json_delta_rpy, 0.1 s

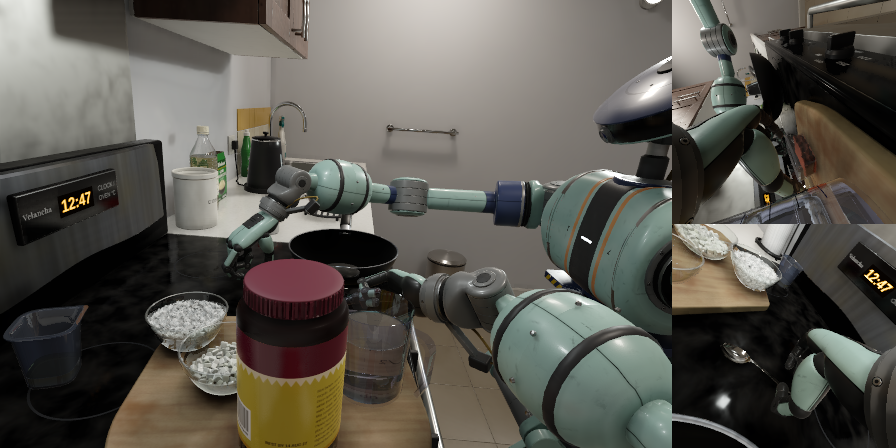R 730 -53 15, 0 -3 -100, 78 63 -2, 14, tips 17 27 106, 17 68 108, 6 44 74, -10 40 66. L 525 128 57, 91 0 -41, 1 100 0, 52, tips 15 -1 124, 15 -93 125, 6 -43 75, -10 -40 66. Camera 536 674 371, 3 -95 -30, -100 -5 6

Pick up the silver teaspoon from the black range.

{"right": {"position": {"x": -0.4, "y": 0.3, "z": -3.5}}, "left": {"position": {"x": -0.4, "y": -0.5, "z": -6.1}}}
